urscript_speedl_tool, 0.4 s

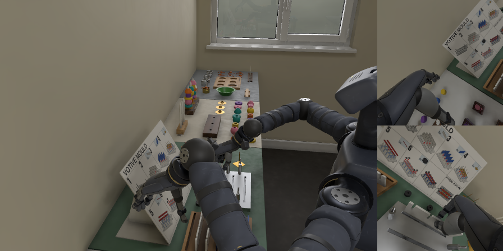R 125 717 1151, -4 100 1, -98 -5 22, 0, tips 15 39 125, 16 54 126, 6 45 66, -10 42 58, -21 41 53. L -66 536 671, 0 100 0, 85 0 -52, 96, tips 15 12 123, 21 -106 124, 4 -106 125, -13 -107 122, -28 -104 102. Base. Camera 813, 0 41 91, 100 1 0

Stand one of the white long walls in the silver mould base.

speedl(in_tool([0.002, -0.001, 0.035, 0.00, -0.04, -0.02]), a=5) # right
rq_move(255) # right
set_thumb([0.000, 0.000, 0.000]) # right
set_index([0.000, 0.000, 0.000]) # right
set_middle([0.000, 0.000, 0.000]) # right
set_ring([0.000, 0.000, 0.000]) # right
set_little([0.000, 0.000, 0.000]) # right
speedl(in_tool([0.000, 0.000, 0.000, 0.00, 0.00, 0.00]), a=5) # left
rq_move(0) # left
set_thumb([0.000, 0.000, 0.000]) # left
set_index([0.000, 0.000, 0.000]) # left
set_middle([0.000, 0.000, 0.000]) # left
set_ring([0.000, 0.000, 0.000]) # left
set_little([0.000, 0.000, 0.000]) # left
set_base([0.000, 0.000, 0.000])
